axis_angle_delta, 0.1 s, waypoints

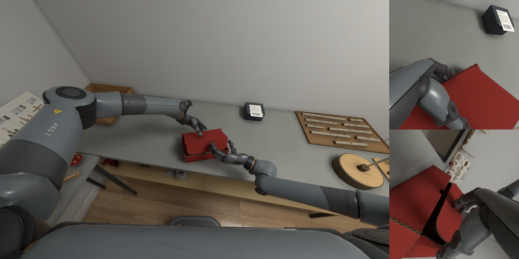R 471 -125 909, 92 38 -6, -37 93 5, 87, tips 17 -5 124, 28 98 125, 6 98 125, -17 98 121. L 565 -33 894, -56 -65 -51, -78 19 60, 96, tips 17 15 121, 29 -108 123, 6 -109 124, -18 -110 119. Base. Head 1 52. Camera 126 1 1467, 62 1 -78, 2 -100 0

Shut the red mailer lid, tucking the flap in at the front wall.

right position: 1.5 0.9 -0.1; rotation: 0.15 -0.84 0.52 3.3; gripper: 8.6; thumb: 0.0 -0.1 0.0; index: 0.0 0.0 -0.1; middle: 0.0 0.0 0.0; ring: 0.0 0.0 0.0
left position: -0.1 -0.1 0.0; rotation: -0.36 0.85 -0.38 0.2; thumb: 0.0 0.0 0.0; index: 0.0 0.0 0.0; middle: 0.0 0.2 0.0; ring: 0.0 0.5 0.2
base: 0.0 0.0 0.0
head: -0.6 0.0
